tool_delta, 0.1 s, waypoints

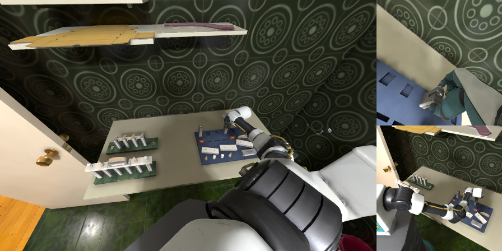R 283 667 652, 0 100 0, -13 0 99, 20, tips 15 22 124, 16 70 125, 6 43 71, -10 41 63, -21 39 57. Base. Head -38 46. Camera 764, 0 72 69, 100 0 0

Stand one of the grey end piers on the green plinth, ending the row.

R505503479500500499485t501511498i501488497m500500497r500500496l500500497 B500500500 E502500
